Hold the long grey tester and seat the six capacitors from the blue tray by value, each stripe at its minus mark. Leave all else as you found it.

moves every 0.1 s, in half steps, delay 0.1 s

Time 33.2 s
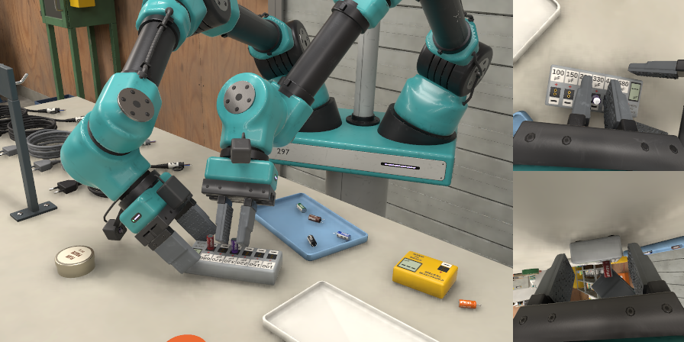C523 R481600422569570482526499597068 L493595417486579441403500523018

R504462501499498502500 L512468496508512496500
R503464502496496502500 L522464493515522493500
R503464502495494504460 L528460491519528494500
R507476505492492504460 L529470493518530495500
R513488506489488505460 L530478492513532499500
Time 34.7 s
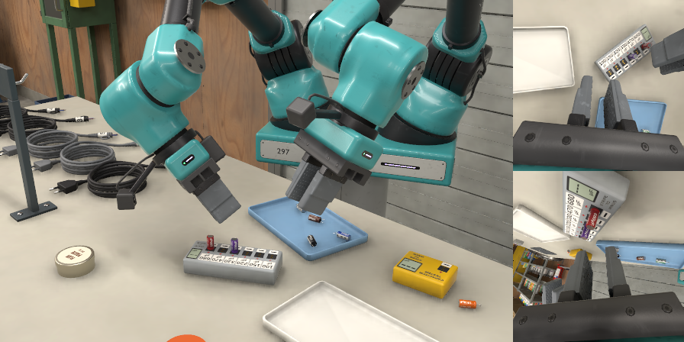C523 R492589428560578482476539589020 L517578410448584485455488589018

R551500531453428533500 L533486491486534517500
R558498533450420536500 L516494494
R562500536451412539500 L504500498499506502500
R564500537454408538500 L502502501500502500500
R562500536456406538500
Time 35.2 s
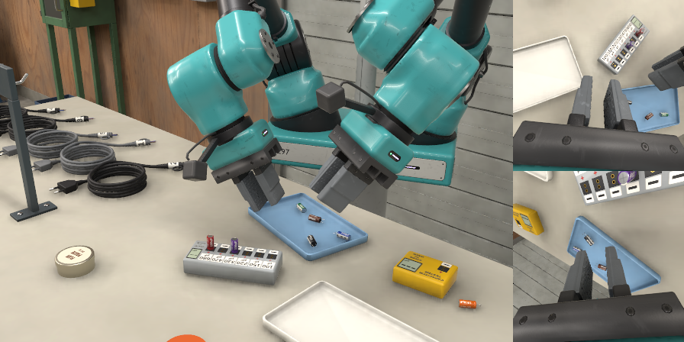C523 R509589438543589484412546514020 L522576409438578491475491596018

R561498535460406536500
R562498534466408535500
R558500533470412535500
R550510530477422530500
R538524522484440523500
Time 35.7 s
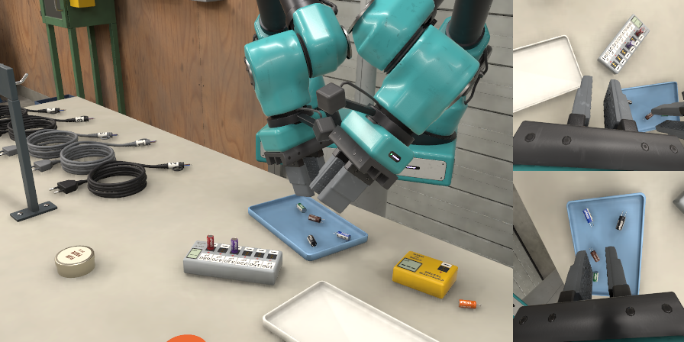C523 R525590447527595484427510432020 L522576409438578490474491596018

R527538514490458515500
R514542508494478508500
R505534503498492503500
R502520501
R500506500
